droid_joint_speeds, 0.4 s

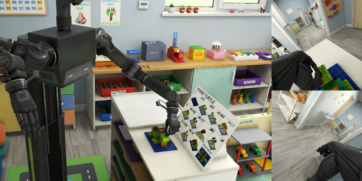R joints 55 139 -60 144 82 -43 47, 277 -441 420, -1 0 -100, 92 -39 0, 81, tips 13 -10 103, 18 89 104, 3 90 105, -11 90 102, -24 88 86. L joints 21 45 -35 74 89 -57 -47, 476 273 78, -19 -17 -97, -68 73 0, 0, tips 15 -33 89, 16 -47 92, 6 -37 63, -9 -33 56, -18 -33 50. Torso joints 837. Base. Camera 926 -1015 910, -41 82 -40, 88 47 5

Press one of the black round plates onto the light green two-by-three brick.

[0.00, 0.00, 0.01, 0.00, 0.00, 0.00, 0.00, 0.00, 0.000, 0.000, 0.000, 0.000, 0.000, 0.000, 0.000, 0.000, 0.000, 0.000, 0.000, 0.000, 0.000, 0.000, 0.000, 0.01, -0.01, 0.00, -0.02, 0.00, 0.00, -0.01, 0.99, -0.002, 0.002, 0.003, 0.000, 0.000, 0.000, 0.000, 0.000, 0.000, 0.000, 0.000, 0.000, 0.000, 0.000, 0.000, 0.000, 0.000, 0.000, 0.000]
